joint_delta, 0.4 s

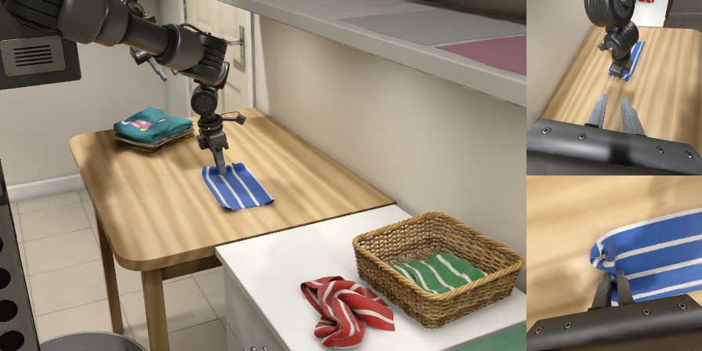R joints 64 -9 -103 58 -69 -26 -18, 502 22 15, 15 -6 -99, -10 -99 5, 11. L joints 68 68 -84 134 -39 -15 53, 426 214 257, 33 -61 -72, -94 -13 -33, 26. Torso joints 864. Camera -36 -1467 691, 37 83 -40, 91 -42 -2

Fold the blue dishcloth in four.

R500505500506501498500494 L500500500500500500500500
